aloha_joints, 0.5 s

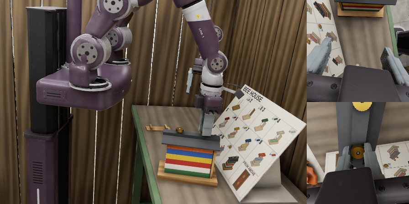R joints -2 25 25 101 1 30 167, 437 -172 175, 0 1 -100, -25 97 1, 24. L joints -12 15 35 89 39 47 -115, 428 1 250, -7 -46 -88, -99 16 -1, 94. Torso joints 821. Base. Camera 321 -1108 555, -6 95 -31, 99 9 9
[-0.218, 0.256, 0.602, 1.549, 0.689, 0.823, -2.014, 1.00, -0.041, 0.430, 0.431, 1.757, 0.012, 0.519, 2.923, 0.26, 0.821, 0.000, 0.000, 0.000]

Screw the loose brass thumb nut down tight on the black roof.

[-0.218, 0.256, 0.602, 1.549, 0.689, 0.824, -2.014, 1.00, -0.040, 0.433, 0.431, 1.755, 0.012, 0.519, 2.935, 0.42, 0.821, 0.000, 0.000, 0.000]
